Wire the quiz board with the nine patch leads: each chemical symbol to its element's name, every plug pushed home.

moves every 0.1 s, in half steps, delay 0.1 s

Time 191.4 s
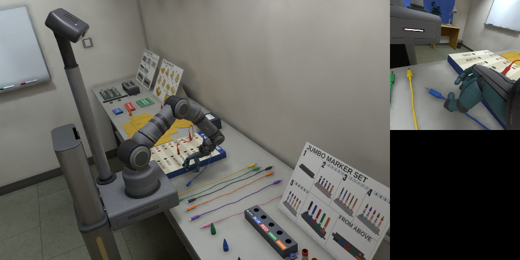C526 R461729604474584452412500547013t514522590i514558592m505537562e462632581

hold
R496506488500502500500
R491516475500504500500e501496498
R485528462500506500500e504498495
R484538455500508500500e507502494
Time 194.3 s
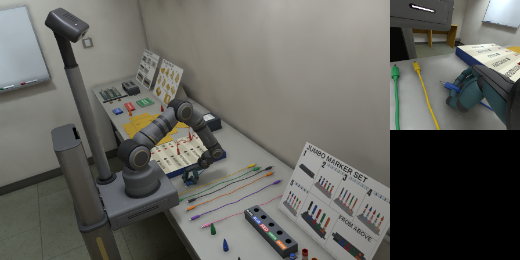C526 R458741595472584453415500552002t514528589i515548591m506537558e464636580

hold
Rm500500497
hold
Rt502509496i502491496m500500498
R500488500t502513494i503487493m500501498
R501472503t502514493i503487492
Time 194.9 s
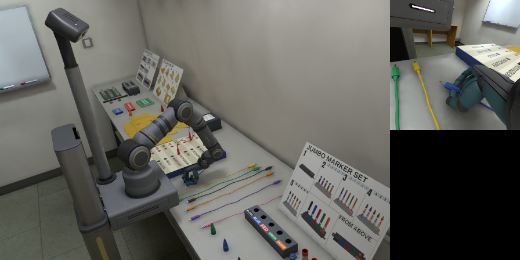C526 R458741595472584453415500552002t514528590i515548591m506537554e464636580

R498450510503500499500t502515493i502486492
R499432519
R496412531509504495500
R494394543516506491500
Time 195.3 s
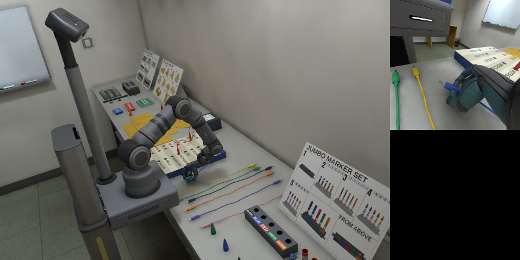C526 R457736596472584454415500552002t514528590i516547591m506538553e463631579

R490378556526512484500
R486366568532516478500e428392449
R484360578538518474500e414392442
R481360585542520470500
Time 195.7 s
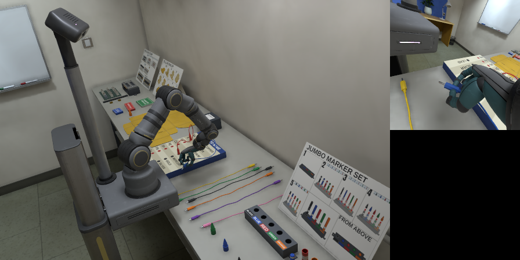C526 R456717605477591465417501556002t514528590i516548592m506538553e455616573

R481364591546522465500
R478370597548524461500
R477380607549526457500
R475392617550526455500
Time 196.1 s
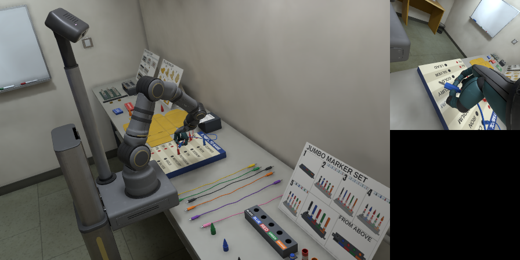C526 R454696620493599490425501566002t514528590i516547592m506538553e440601563

R474414630550526451500
R471436641548526450500
R469460652545526447500
R468480655542526448500
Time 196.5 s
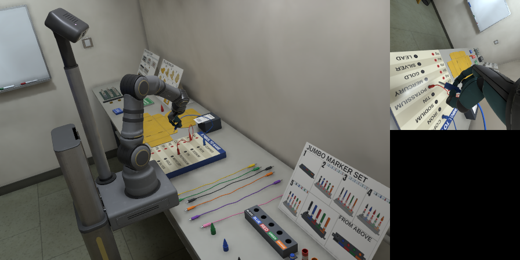C526 R451681641519597515435501576002t514528590i516547592m506538553e429596557

R469496653538526448500
R471504648534522453500
R472526633531520454500
R474566613529518455500
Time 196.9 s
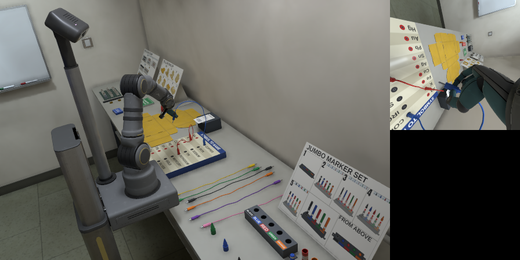C526 R448679665547584528447502585002t514528590i516547592m506538553e426598565

R478604582526516457500t503514492i502486490
R486632546522514461500
R492638520516510470500
R498632506512506481500
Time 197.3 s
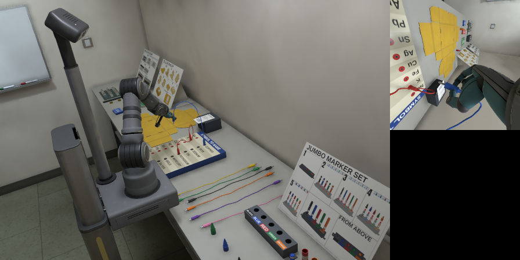C526 R445691681567567533456501590002t514528590i516547592m506538553e420608582

R500620500
R501602498
R501584496501500498500
R501566498
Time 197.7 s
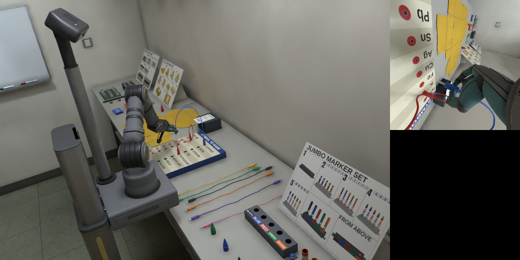C526 R445710682573559534458500591002t515528590i516547592m506538553e421619593

R501546496
R501528498
hold
Rt503514493
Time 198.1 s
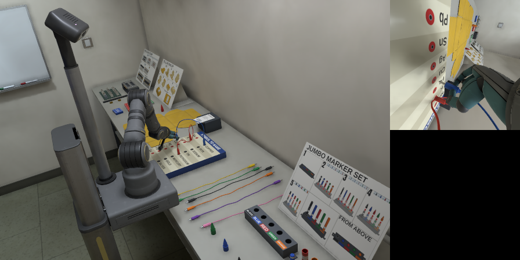C526 R444719681574559534458500591002t515528590i516547592m506538553e421625597

hold
hold
hold
hold
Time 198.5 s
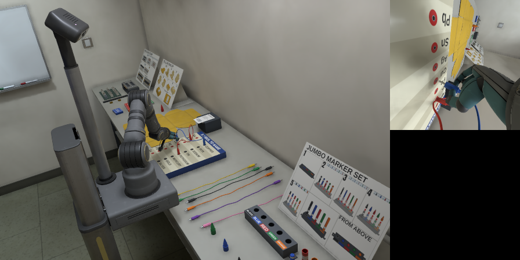C526 R444720681573559534458500591002t515528590i516547592m506538553e421625598

hold
hold
R503498499
R503496499
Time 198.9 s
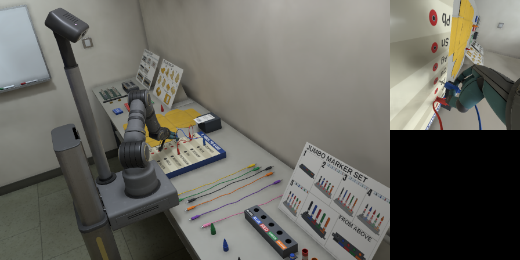C526 R444720681573559534458500591002t515528590i516547592m506538553e421625598

hold
hold
hold
R504504500
R508508501
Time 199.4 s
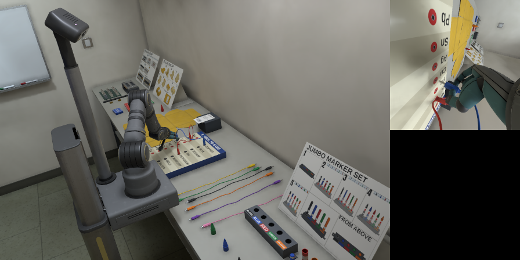C526 R445720681573559534458500591002t515528590i516547592m506538553e421625597

R509510504
R509510506
R507510505
R507508505
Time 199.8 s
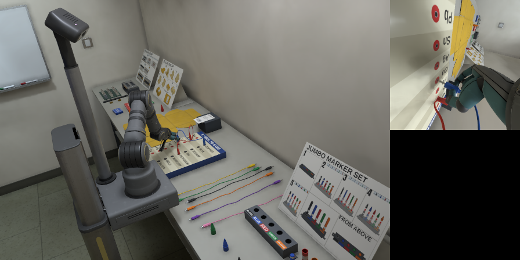C526 R445721682573559534458500591002t515528590i516547592m506538553e422627598

R504508501
R502506501
R501506498
hold
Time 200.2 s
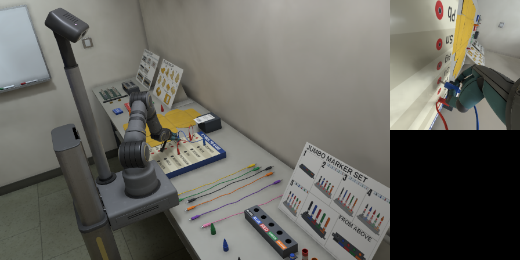C526 R446723683573559534458500591002t515528590i516547591m506538553e422628599

hold
hold
hold
R496500494499500504500t503516492i503484489
R490502492497500507500
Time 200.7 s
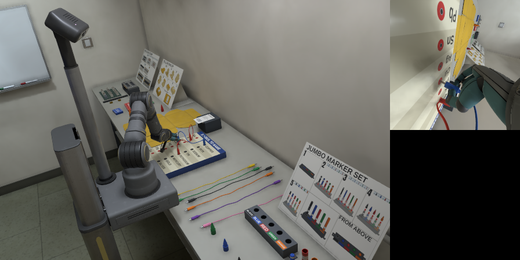C526 R446723683573559534458500591002t515528590i516547591m506538553e422628599

R491508490496500509500
R494516493496500511500
R498520495
R500522496496502505500
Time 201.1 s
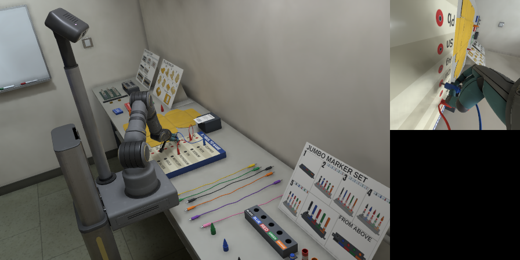C526 R445724682571562533458500591002t515528590i515547592m506538553e423628599

R500518496499510504500
R500516496497518501500
R500516496497526501500
R500516496498530499500
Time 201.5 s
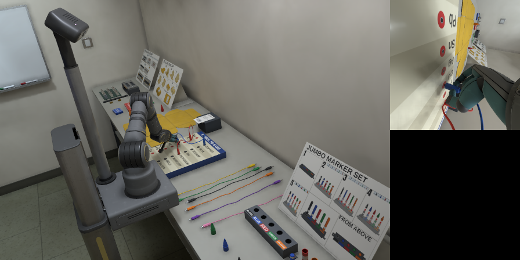C526 R445725682571564530462499592002t515528590i515548592m506538553e422629599

R500518496498532499500
R501516496500532500500
R500514496500532500500
R500514496499530502500
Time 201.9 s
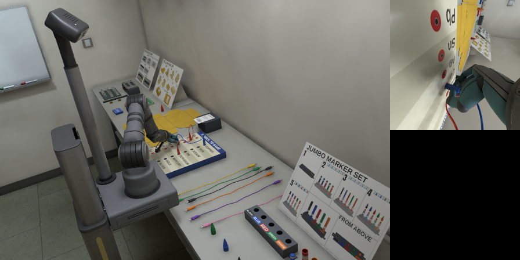C526 R445727681575564518478500597002t514528590i515548592m506538553e416632601

R500514496497522501500
R500514494497514501500
R500514494
hold
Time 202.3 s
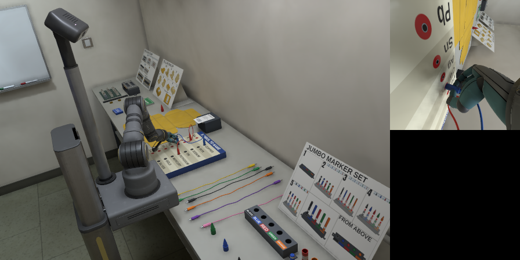C526 R445727681576564508491499600002t513528590i515548591m506538553e414634602

hold
Rt504516491
Rt503513494i503487493
R500506494t501504498i501495498
R500500496t500499500i500500501
R501498496t501498500i500501500
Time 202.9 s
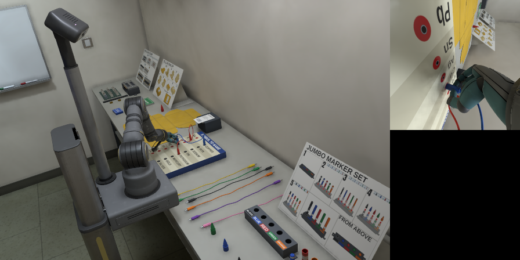C526 R445727681576564507492499600002t513529589i515548592m506538553e414634602

R501496496t501498500i500501499
R497482497t501497501i500502499
R491464496t500494501i499506499m500500501
R475444497t500495501i499508499m500499505
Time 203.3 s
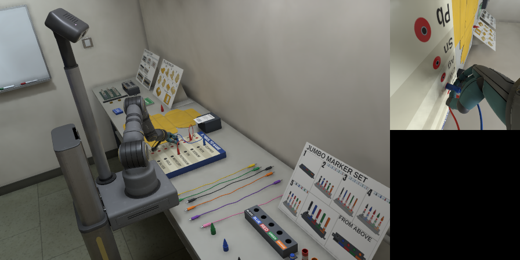C526 R444727681576564506492500600006t513526590i515551592m506538553e414633602

R463426496i499506500m500498506
R450406495t501499500i500502500m500499506
R447388494t501500500m500500505
R457376494506504502500
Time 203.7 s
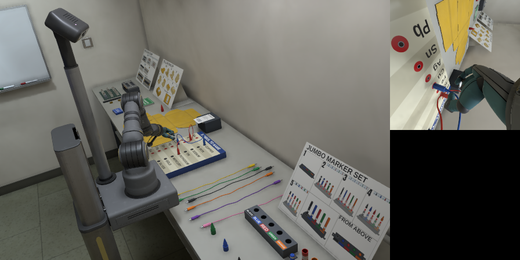C526 R439716680576564506492500600013t513521591i514558591m506536559e412626598

R477370493512508507500
R506370485522518515500
R535376473531530525500m500500501
R574404450534548533500
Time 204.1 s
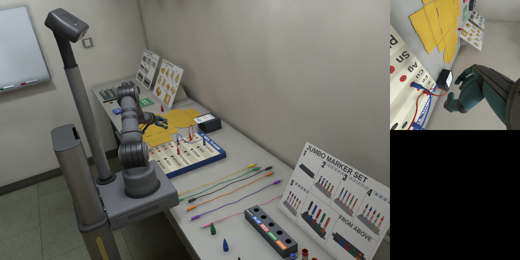C526 R434697680574566507495494600013t514521591i514558591m506537562e412615590

R607438431536562538500
R630468417539574542500
R640484409542582545500
R639492405547588545500
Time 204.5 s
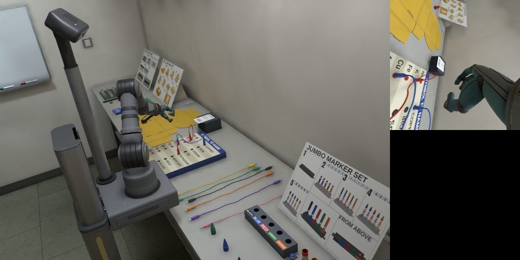C526 R447685670562579502527477593013t514521591i514558591m506537562e417606580

R637494406552592542500
R634498407555592539500
R631500410557594536500
R627506409558594532500
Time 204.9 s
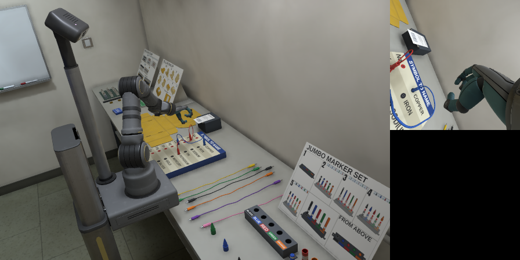C526 R468684656541591500572467561013t514521591i514558591m506537562e422602575

R624512410558596528500e522502498
R623522409558596523500
R622532411557598519500
R622546411555598513500
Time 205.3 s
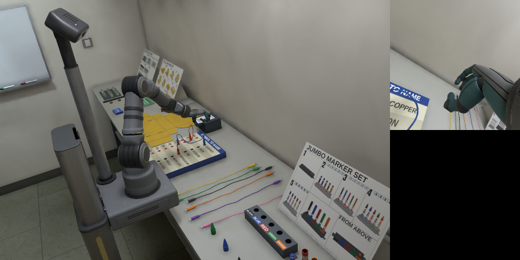C526 R487686642528595513595471506013t514521591i514558591m506537562e426602574

R622560411553600508500
R619574412551598503500
R613586416546594499500
R603598425540584497500
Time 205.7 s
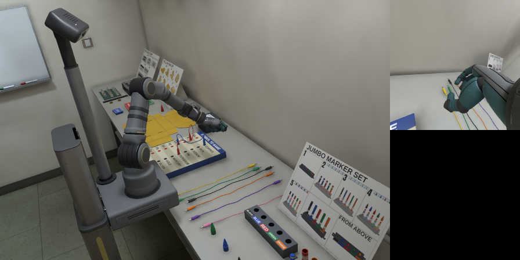C526 R506695629533591524584484448013t514521591i514558591m506537562e433607579

R589604434532572496500e558582554
R571606447526558495500e552586549
R553602459519546497500e546584542
R537592472512532498500
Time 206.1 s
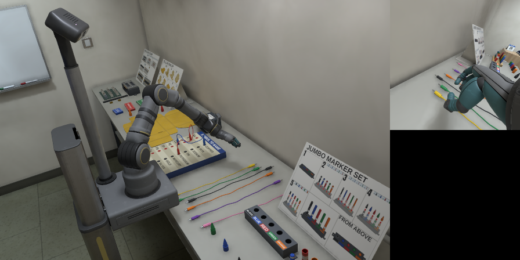C526 R522710618545586525554496416013t514521591i514558591m506537562e442620587

R525582480507520499500
R513568488503510499500
R507554492
R504536495500502500500
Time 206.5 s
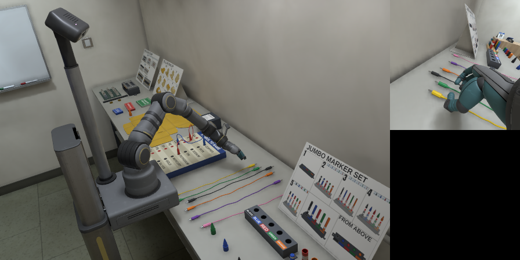C526 R527724614550584523542500409013t514521591i514558591m506537562e448631592

hold
hold
hold
hold
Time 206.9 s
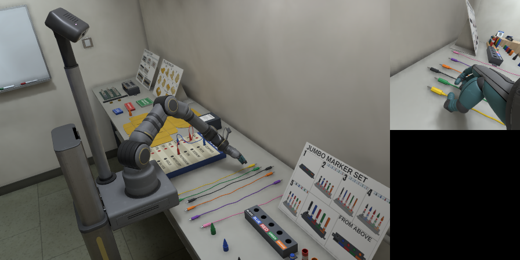C526 R527729614550584522541500409013t514521591i514558591m506537562e449634593

R511506504
R524516510
R537530515499500502500
R541540516
